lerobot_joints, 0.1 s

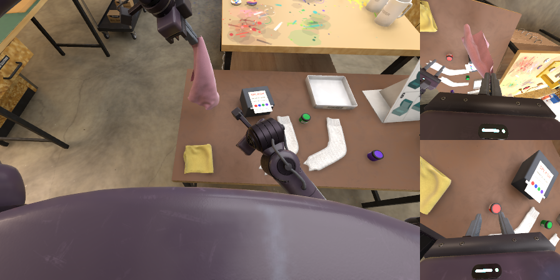R joints -6 25 -34 131 14 -92 -22, 405 -121 111, 42 0 -91, 69 -65 32, 38. L joints 101 41 -79 97 -75 4 65, 576 74 364, 37 -39 -84, 93 16 34, 2. Torso joints 747. Base. Camera 118 3 657, 45 2 -89, 5 -100 0
{"right_j1.pos": -6.5, "right_j2.pos": 25.5, "right_j3.pos": -34.1, "right_j4.pos": 131.2, "right_j5.pos": 14.4, "right_j6.pos": -91.6, "right_j7.pos": -22.4, "right_grip.pos": 35, "left_j1.pos": 101.1, "left_j2.pos": 40.5, "left_j3.pos": -79.0, "left_j4.pos": 97.1, "left_j5.pos": -74.7, "left_j6.pos": 4.0, "left_j7.pos": 64.8, "left_grip.pos": 2, "t1.pos": 746.9, "forward.pos": 0.0, "left.pos": 0.0, "turn_left.pos": 0.0}

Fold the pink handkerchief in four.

{"right_j1.pos": -6.5, "right_j2.pos": 25.4, "right_j3.pos": -34.1, "right_j4.pos": 131.2, "right_j5.pos": 14.4, "right_j6.pos": -91.6, "right_j7.pos": -22.4, "right_grip.pos": 35, "left_j1.pos": 101.1, "left_j2.pos": 40.5, "left_j3.pos": -79.0, "left_j4.pos": 97.1, "left_j5.pos": -74.7, "left_j6.pos": 4.0, "left_j7.pos": 64.7, "left_grip.pos": 0, "t1.pos": 746.9, "forward.pos": 0.0, "left.pos": 0.0, "turn_left.pos": 0.0}
